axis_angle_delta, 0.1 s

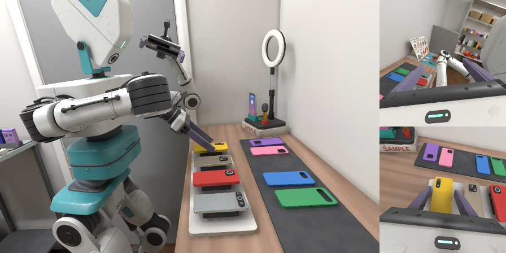R 444 40 59, 70 10 -71, 14 -99 0, 75. L 308 25 406, 23 -96 -18, -86 -29 43, 128. Camera 521 -683 368, -19 93 -30, 98 17 -10

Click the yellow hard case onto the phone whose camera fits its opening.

right position: -0.1 0.0 -0.1; rotation: -0.52 0.85 0.12 0.4; gripper: 7.5
left position: 0.0 0.0 -0.1
